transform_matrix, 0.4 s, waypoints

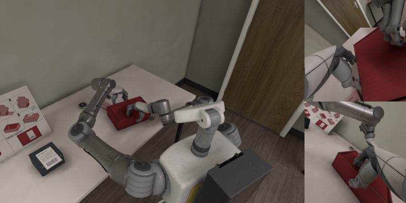R 566 16 861, 27 23 -94, 83 44 35, 51, tips 13 18 134, 25 84 136, 6 86 135, -12 84 132. L 745 21 851, 5 -14 -99, -14 98 -14, 60, tips 12 -13 134, 25 -88 136, 6 -89 136, -12 -89 131. Base. Camera -258 470 1748, 64 -45 -62, -52 -85 9
right matrix: -0.489 0.829 0.272 0.566 0.870 0.438 0.227 0.016 0.069 0.348 -0.935 0.861; gripper: 0.051; thumb: 0.013 0.018 0.134; index: 0.025 0.084 0.136; middle: 0.006 0.086 0.135; ring: -0.012 0.084 0.132
left matrix: -0.989 -0.140 0.050 0.745 -0.145 0.980 -0.135 0.021 -0.030 -0.141 -0.990 0.851; gripper: 0.060; thumb: 0.012 -0.013 0.134; index: 0.025 -0.088 0.136; middle: 0.006 -0.089 0.136; ring: -0.012 -0.089 0.131
base: 0.000 0.000 0.000

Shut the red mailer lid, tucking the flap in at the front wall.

right matrix: -0.489 0.831 0.264 0.568 0.870 0.439 0.225 0.020 0.071 0.340 -0.938 0.869; gripper: 0.049; middle: 0.006 0.081 0.136
left matrix: -0.988 -0.148 0.051 0.747 -0.153 0.979 -0.132 0.025 -0.030 -0.139 -0.990 0.881; gripper: 0.041; thumb: 0.014 -0.023 0.135; index: 0.025 -0.080 0.136; middle: 0.006 -0.079 0.136; ring: -0.012 -0.080 0.131
